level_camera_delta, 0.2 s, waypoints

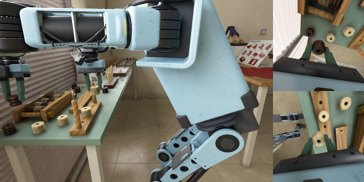R -199 197 661, 1 100 1, -100 1 0, 40. L -466 183 535, -1 98 -20, 100 1 0, 40. Base. Camera 1109, -1 32 95, 100 5 0

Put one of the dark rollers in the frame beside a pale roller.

R482510491500500500490 L498506492500500500488 B500500500
